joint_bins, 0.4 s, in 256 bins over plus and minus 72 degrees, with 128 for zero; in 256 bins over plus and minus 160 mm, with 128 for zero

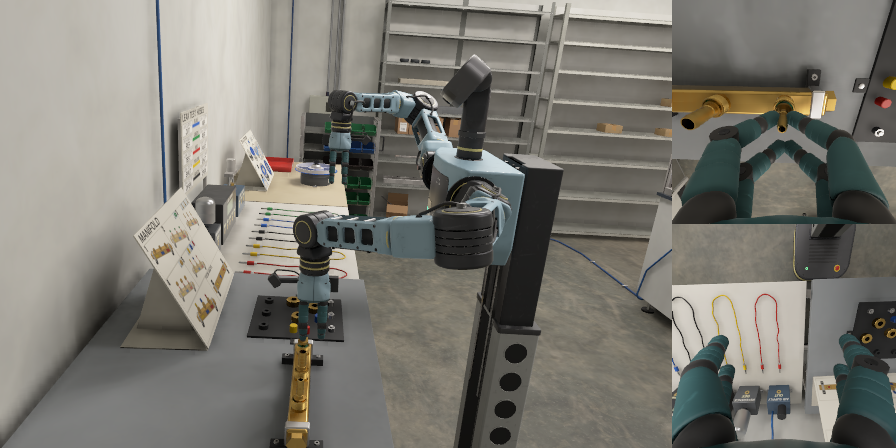R joints -3 119 23 120 -55 91 127, 363 -306 300, 0 0 -100, 0 100 0, 112, tips 19 -66 131, 19 66 131, -19 66 131, -19 -66 131. L joints 113 72 -122 118 -89 80 -45, 406 312 102, -2 3 -100, 3 -100 -3, 5, tips 19 10 130, 19 -12 131, -19 -5 131, -19 7 131. Torso joints 748. Base. Camera 396 1271 639, -2 -95 -30, -100 0 7

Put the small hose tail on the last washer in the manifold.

128 128 128 128 128 128 128 255 128 128 128 128 128 128 128 128 128 128 128 128 127 128 128 128 127 127 128 0 128 128 128 128 128 128 128 128 128 128 128 128 128 128 128 128
